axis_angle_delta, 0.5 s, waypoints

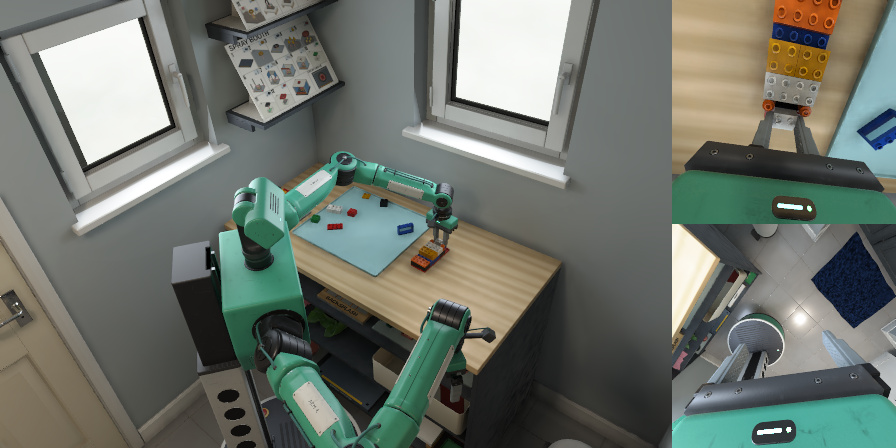R 447 -367 271, 0 0 -100, 0 -100 0, 110. L 711 357 43, -1 0 -100, -57 82 0, 30. Base. Camera 123 -1094 1374, 11 78 -62, 98 -20 -8

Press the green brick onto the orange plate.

right position: -0.1 0.0 0.1
left position: -0.1 0.0 1.3; rotation: 0.06 1.00 -0.02 0.3; gripper: 4.0
base: 0.0 0.0 0.0
